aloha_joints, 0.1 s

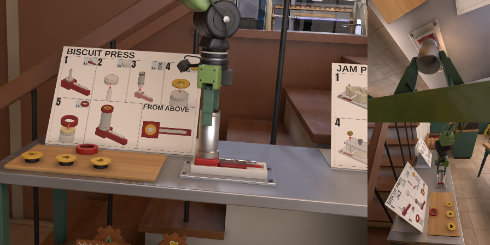R joints 3 57 83 0 40 35, 992 -48 128, 0 0 -100, 62 78 0, 48. Torso joints 812. Base. Camera 501 -1031 373, 39 90 -22, 92 -38 5
[0.051, 0.990, 1.454, -0.001, 0.697, 0.619, 0.46, 0.812, 0.000, 0.000, 0.000]

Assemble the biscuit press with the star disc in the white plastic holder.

[0.051, 0.990, 1.454, 0.000, 0.698, 0.985, 0.33, 0.812, 0.000, 0.000, 0.000]
